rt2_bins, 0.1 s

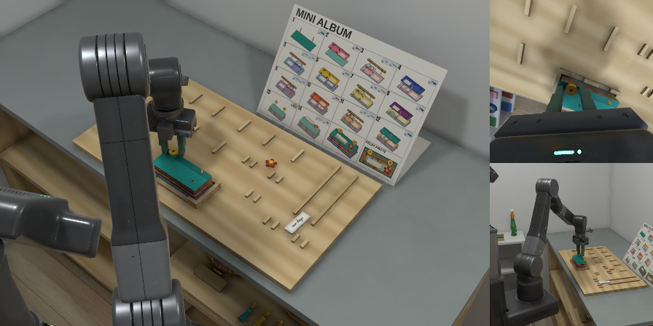R 518 175 82, 0 1 -100, 14 -99 -1, 31. Camera -380 -340 1145, 63 24 -74, 35 -94 0

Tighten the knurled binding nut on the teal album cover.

0 128 128 128 128 128 129 214
